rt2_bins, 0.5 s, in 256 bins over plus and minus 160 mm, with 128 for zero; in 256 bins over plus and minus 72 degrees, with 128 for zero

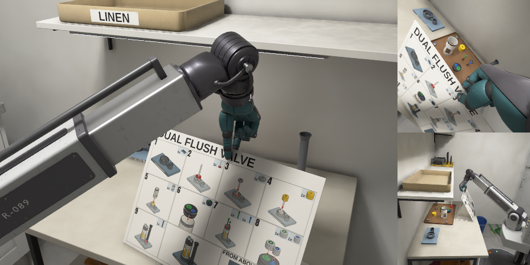R 627 -151 258, -25 -16 -95, 81 51 -30, 0, tips 17 42 122, 23 59 122, 6 53 122, -8 29 64, -17 31 57. Base. Camera 119 -657 661, 57 69 -44, 76 -65 -1

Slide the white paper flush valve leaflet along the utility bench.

0 149 81 128 128 128 128 255 127 128 128 128 128 128 128 128 128 128 128 128 128 128 128 128 128 128
